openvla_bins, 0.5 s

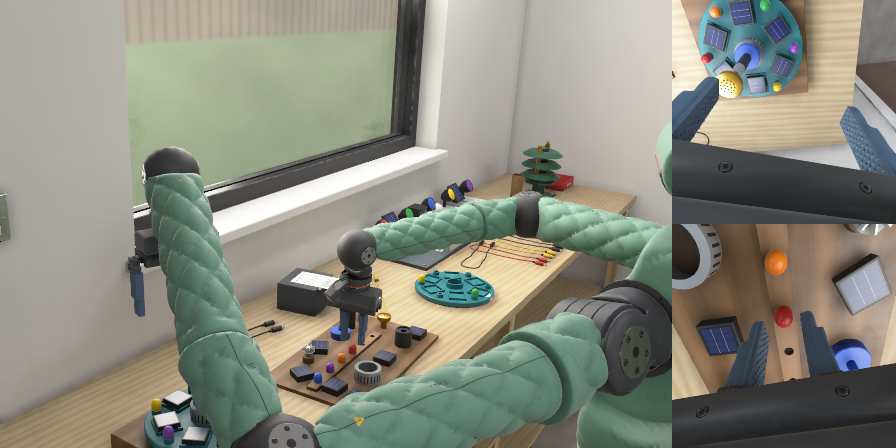R 38 252 1615, -4 95 32, -91 -16 37, 30. L -260 122 1172, -4 95 31, -81 16 -57, 110. Base. Camera 804, 4 -95 -31

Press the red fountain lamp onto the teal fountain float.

128 144 133 126 128 127 70 128 128 128 128 128 128 255 128 128 128
